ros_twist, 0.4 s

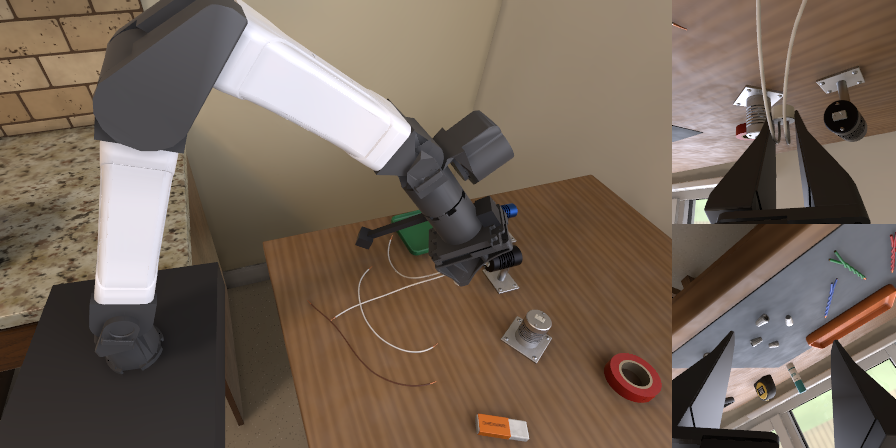R 300 -302 81, 71 11 -70, 36 79 50, 75. L 519 317 82, 58 -21 -78, 36 93 2, 16. Camera 264 -6 544, 14 70 -70, 98 -19 1

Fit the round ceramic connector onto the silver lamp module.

right_twist: {linear: {x: 0.000, y: 0.000, z: 0.000}, angular: {x: 0.00, y: 0.00, z: 0.00}}
right_gripper: {position: 0.075}
left_twist: {linear: {x: 0.041, y: -0.062, z: 0.039}, angular: {x: 0.00, y: -0.03, z: 0.96}}
left_gripper: {position: 0.011}
